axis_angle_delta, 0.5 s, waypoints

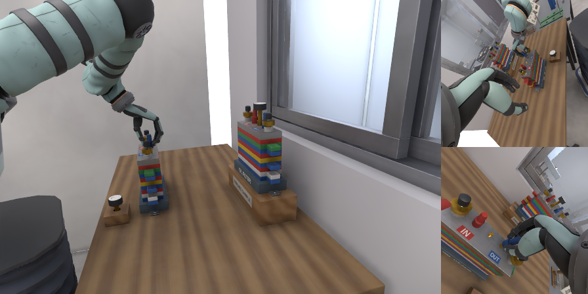R 432 63 989, -1 -1 -100, 95 -30 0, 12, tips 13 26 104, 20 52 105, 6 51 105. L 371 340 1119, 0 0 -100, -50 87 0, 34, tips 13 -16 104, 20 -62 105, 5 -63 105. Base. Camera 222 -668 1180, 50 82 -28, 84 -53 -5

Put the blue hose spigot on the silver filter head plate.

right position: 0.0 -0.1 -1.0; rotation: -0.27 0.96 0.02 0.3; gripper: 0.0; thumb: 0.0 1.1 -0.3; index: -0.1 -0.3 -0.1; middle: -0.1 -0.6 -0.2
left position: 0.0 0.0 0.0; gripper: 3.4; thumb: 0.0 0.0 0.0; index: 0.0 0.0 0.0; middle: 0.0 0.0 0.0
